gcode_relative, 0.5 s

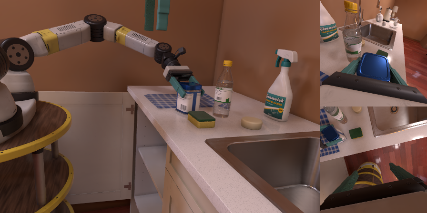R 516 -240 1220, 0 0 -100, 0 -100 0, 110. L 739 -35 994, 23 -83 -50, -96 -27 1, 84. Camera 343 -854 1191, 30 91 -28, 95 -29 6

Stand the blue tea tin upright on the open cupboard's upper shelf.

T1 G91 G1 X-0.2 Y0.1 Z0.1
T2 G91 G1 X-3.2 Y10.5 Z-25.3 A0.0 B0.0 C0.0 S77.5
